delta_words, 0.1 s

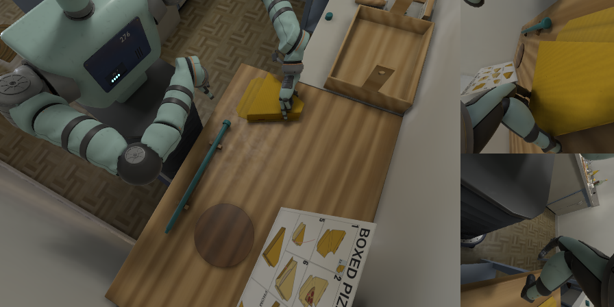R -120 686 506, 38 92 -9, -27 20 94, 69, tips 14 15 91, 13 64 91, 4 129 85. L 154 700 441, 36 91 -19, 45 1 89, 59, tips 12 9 103, 13 -89 104, 6 -36 62. Base. Camera 1548, -7 93 36, 100 8 0

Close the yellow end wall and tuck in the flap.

R right 1 close 1t500500500i500500500m500500500 L left 21 down 6 away 11 tipaway 1 close 16t503496500i503513504m500499499 B500500500
